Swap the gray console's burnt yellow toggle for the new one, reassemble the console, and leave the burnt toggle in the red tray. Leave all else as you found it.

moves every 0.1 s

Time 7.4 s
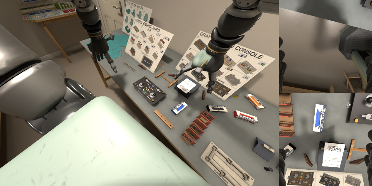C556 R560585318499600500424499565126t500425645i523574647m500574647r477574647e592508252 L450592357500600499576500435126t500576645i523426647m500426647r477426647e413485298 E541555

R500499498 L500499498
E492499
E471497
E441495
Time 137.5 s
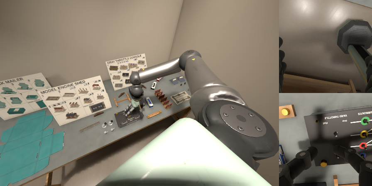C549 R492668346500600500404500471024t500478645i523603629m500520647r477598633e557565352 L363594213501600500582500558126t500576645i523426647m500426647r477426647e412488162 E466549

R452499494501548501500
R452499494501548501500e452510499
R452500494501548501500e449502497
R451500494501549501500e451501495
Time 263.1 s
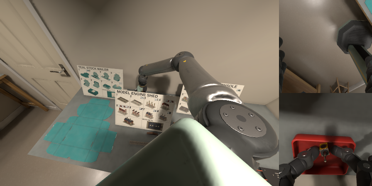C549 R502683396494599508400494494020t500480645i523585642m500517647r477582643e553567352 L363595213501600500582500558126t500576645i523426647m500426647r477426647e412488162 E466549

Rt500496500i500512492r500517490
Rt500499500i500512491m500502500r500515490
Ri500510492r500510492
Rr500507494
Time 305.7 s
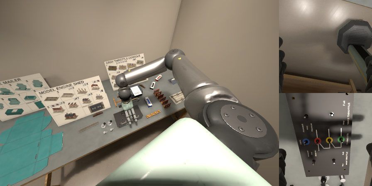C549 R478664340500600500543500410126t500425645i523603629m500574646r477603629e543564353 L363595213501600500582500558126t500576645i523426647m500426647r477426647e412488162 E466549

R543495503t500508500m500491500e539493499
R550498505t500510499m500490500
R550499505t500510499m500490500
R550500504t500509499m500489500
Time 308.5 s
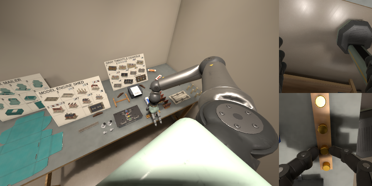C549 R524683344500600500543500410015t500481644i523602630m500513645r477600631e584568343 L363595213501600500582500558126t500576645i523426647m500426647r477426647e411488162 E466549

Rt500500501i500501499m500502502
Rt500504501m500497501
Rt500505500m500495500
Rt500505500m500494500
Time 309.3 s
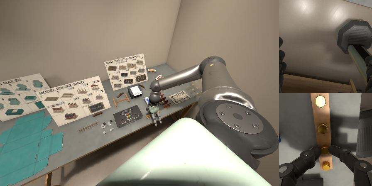C549 R524682345500600500543500410011t500484646i523601631m500513648r477603629e584568343 L363595213501600500582500558126t500576645i523426647m500426647r477426647e411488162 E466549

Rt500509496i500494505r500494505
Rt500509496i500493506m500486494r500494505
Ri500495504r500494505
Ri500496503r500494505
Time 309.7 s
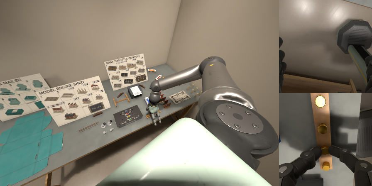C549 R524683345500600500543500410009t500485645i523593637m500512646r477597634e584568343 L363595213501600500582500558126t500576645i523426647m500426647r477426647e411488162 E466549

Ri500497502r500493505
R500497500
R500487500
R498475499i500498501r500497502
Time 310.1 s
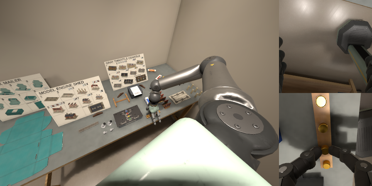C549 R524680345500600500543500410009t500485645i523590640m500512646r477589640e585567343 L363595213501600500582500558126t500576645i523426647m500426647r477426647e411488162 E466549

R489468498
R477467499500501500500t500508497i500497502
R464478498500502500500i500496502e468493515
R455491498e455495519
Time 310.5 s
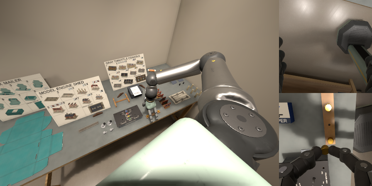C549 R515668344500600500542501409009t500485645i523587641m500512646r477587641e579563346 L363595213501600500582500558126t500576645i523426647m500426647r477426647e411488163 E466549

R451498498500501500500e450501517
R451499498500502500500i500497501e450504513
R451499496500502500500i500496502e450504510
R451499496e451503507
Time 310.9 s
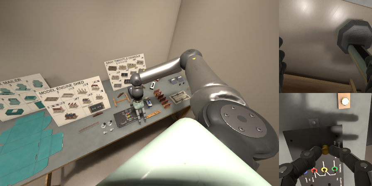C549 R493668343500600500540500408009t500485645i523582643m500512646r477587641e558564352 L363595213501600499582500558126t500576645i523426647m500426647r477426647e411488162 E466549

R451499497500502501500i500496502e449504503
R451499498e450504500
R451500497500502501500e450505497
R452500497e454504495
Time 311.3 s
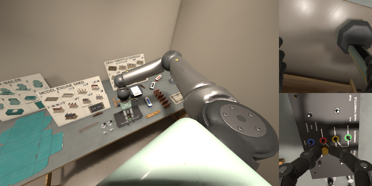C549 R472668342500600500537500407009t500485645i523579645m500512646r477587641e536566352 L363595213501600500582500558126t500576645i523426647m500426647r477426647e411488162 E466549

R452500497501501501500
R457501498501501500500
R467505498
R480510499500501501500
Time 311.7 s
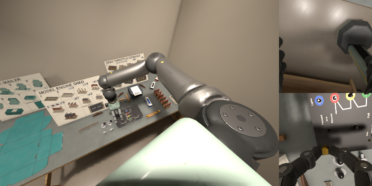C549 R453669341501600500536500407009t500485645i523579645m500512646r477587641e518567348 L363594213501600500582500558126t500576645i523426647m500426647r477426647e412488162 E466549

R492508500
hold
hold
R502499499501500500500
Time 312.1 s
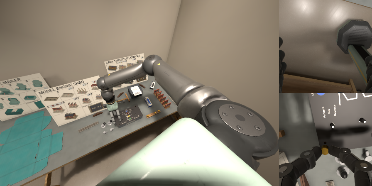C549 R450671341500600500535500406009t500485645i523578645m500512646r477587641e516568347 L363594213501600500582500558126t500576645i523426647m500426647r477426647e412488162 E466549

R501499499
hold
R501500500
R502503500
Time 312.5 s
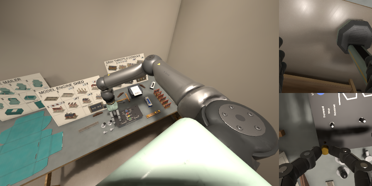C549 R450671341500600500535500406009t500485645i523578645m500512646r477587641e516568347 L363595213501600500582500558126t500576645i523426647m500426647r477426647e412488162 E466549

R503505500
R503505500
R502504500
hold
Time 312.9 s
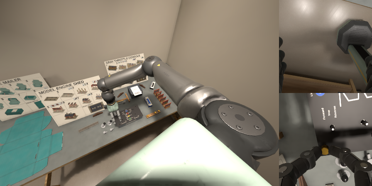C549 R451673341500600500535500407009t500485645i523578645m500512646r477587641e516570346 L363594213501600500582500558126t500576645i523426647m500426647r477426647e412488162 E466549

R501500499
hold
hold
hold
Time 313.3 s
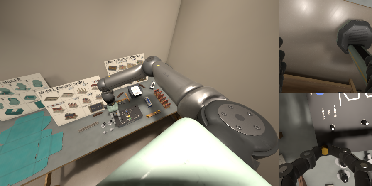C549 R451673341500600500535500407009t500485645i523578645m500512646r477587641e516570346 L363594213501600500582500558126t500576645i523426647m500426647r477426647e412488162 E466549

R502499500
R502500500
R501501500
R501502500
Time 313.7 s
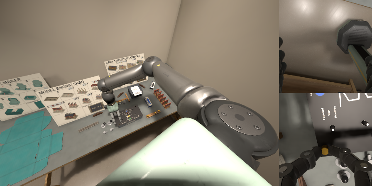C549 R451674341500600500535500406009t500485645i523578645m500512646r477587641e516570346 L363594213501600500582500558126t500576645i523426647m500426647r477426647e412488162 E466549

R501502500
hold
hold
hold
R501499500
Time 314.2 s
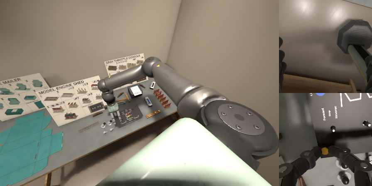C549 R451675341500600500535500406009t500485645i523578645m500512646r477587641e516571346 L363594213501600500582500558126t500576645i523426647m500426647r477426647e412488162 E466549

R500500500500504500500
R500500500500524500500
R501499500500546501500
R501500500500556501500e503513498
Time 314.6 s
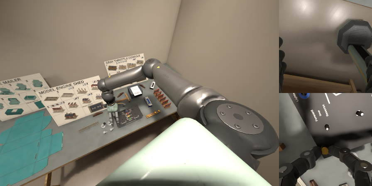C549 R450675341501600500511500401009t500485645i523578645m500512646r477587641e516574346 L363594213501600500582500558126t500576645i523426647m500426647r477426647e412488162 E466549

R501500499501557501500
R501500499501556501500e499503499
R501500499500557501500e498499500
R501499499500558501500e498498500
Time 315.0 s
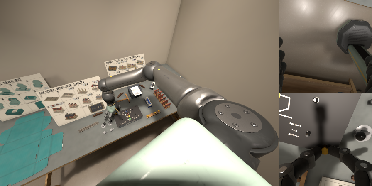C549 R450675341500600500424500435009t500485645i523578645m500511646r477587641e517576346 L363595213501600500582500558126t500576645i523426647m500426647r477426647e412488162 E466549

R501499499500558501500e498503499
R501500499501557501500e498501499
R501500499501557501500e498501499
R501499499500557501500e497502499
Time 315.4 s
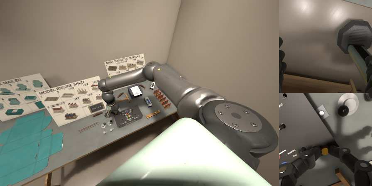C549 R450676341500600501400500505009t500485645i523578645m500511646r477587641e517577345 L363595213501600500582500558126t500576645i523426647m500426647r477426647e412488162 E466549

R501499499500558501500e498504499
R501500499500558501500e497502499
R501500499500554501500t500507498m500490496
R501499498500533501500t500502499m500496499
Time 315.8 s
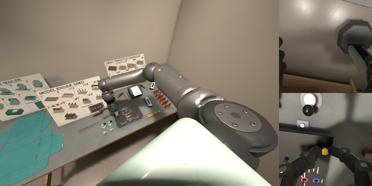C549 R450676341500600500446500584009t500485645i523578645m500512646r477587641e517578345 L363595213501600500582500558126t500576645i523426647m500426647r477426647e412488162 E466549

R501498498500509500500t500499500m500501500
R501499499500478500500e495492501
R501499499500453500500t500498500m500500499
R501498500500444499500t500498500
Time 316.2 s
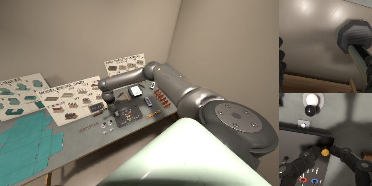C549 R450675341500600500428500569012t500484645i523578645m500514647r477587641e517575346 L363595213501600500582500558126t500576645i523426647m500426647r477426647e412488162 E466549

R502498500500442499500t500497500m500502500
R502499501499443500500t500498500m500502500e495485501
R502499501499443500500i500502499r500501499
R501499501500443499500i500513493m500502500r500508494
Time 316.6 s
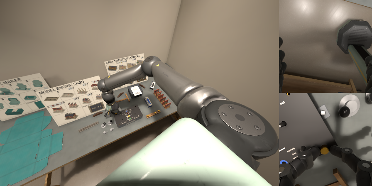C549 R450675341500600500401500489016t500481645i523579645m500515646r477587641e515569346 L363595213501600500582500558126t500576645i523426647m500426647r477426647e412488162 E466549

R501499500500442499500i500518489e492486498
R501499500500443500500i500518488r500510492
R502499500500443500500t500502500i500514489m500498500r500511491e492482498
R502499500500443499500t500505500m500495500
